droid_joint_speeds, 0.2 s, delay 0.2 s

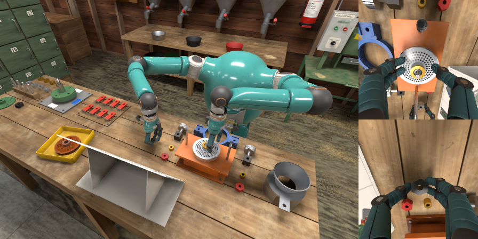R joints 113 77 -81 102 100 -85 -131, 525 -256 52, -1 -1 -100, -100 -1 1, 26, tips 0 -21 145, 12 23 146, -12 23 147. L joints 134 47 -85 93 -70 88 73, 495 25 139, 0 0 -100, 100 0 0, 54, tips 0 36 145, 12 -35 147, -12 -35 147. Torso joints 372. Base. Camera 1025 134 726, -68 -34 -66, -44 90 -1

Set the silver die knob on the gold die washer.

[0.50, -0.04, 0.02, -0.19, 0.31, -0.42, 0.01, 0.91, 0.000, 0.000, 0.000, 0.000, 0.000, 0.000, 0.000, 0.000, 0.000, 0.03, 0.64, -0.12, 0.34, 0.06, 0.00, -0.32, 0.57, 0.000, 0.000, 0.000, 0.000, 0.000, 0.000, 0.000, 0.000, 0.000, -0.003, 0.000, 0.000, 0.00]
